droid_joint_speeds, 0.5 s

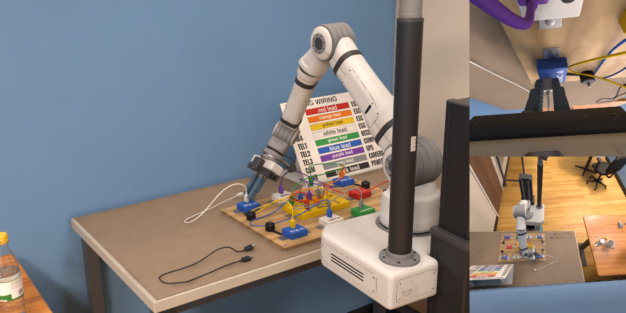R joints -4 43 106 58 48 -137, 568 180 876, -5 63 -77, -100 -8 0, 14. Torso joints 514. Base. Camera -1082 1056 1576, 85 -43 -29, -46 -89 -3

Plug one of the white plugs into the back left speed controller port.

[0.00, -0.04, 0.02, -0.01, 0.01, 0.02, 1.00, -0.001, 0.000, 0.000, 0.000]
